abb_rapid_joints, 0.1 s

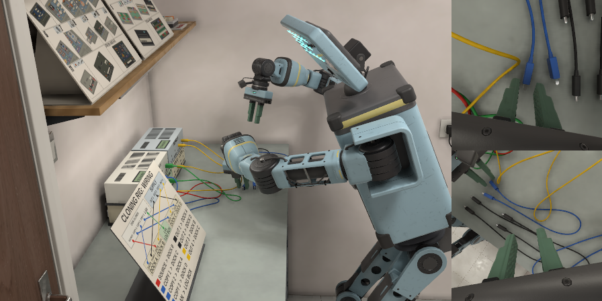R joints 94 78 -51 113 99 -93 -14, 440 -389 223, 19 23 -95, 75 -66 0, 28. L joints 95 -13 -82 57 81 -74 -37, 472 -199 26, -9 -33 -94, -97 25 1, 21. Torso joints 440. Base. Camera 279 1609 900, 13 -92 -37, -99 -12 -5
T_ROB_R: MoveAbsJ [94.0,78.4,-51.4,113.0,99.1,-93.2,-13.8], vmax, fine, tool0;
T_ROB_R: g_MoveTo 28.2;
T_ROB_L: MoveAbsJ [94.7,-13.4,-82.0,57.0,80.9,-74.4,-37.1], vmax, fine, tool0;
T_ROB_L: g_MoveTo 21.0;
Set_torso [440.2];
Set_base [0.0,0.0,0.0];

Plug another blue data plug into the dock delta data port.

T_ROB_L: MoveAbsJ [93.6,-14.2,-82.5,55.4,80.3,-73.4,-37.9], vmax, fine, tool0;
Set_base [0.0,0.2,0.0];
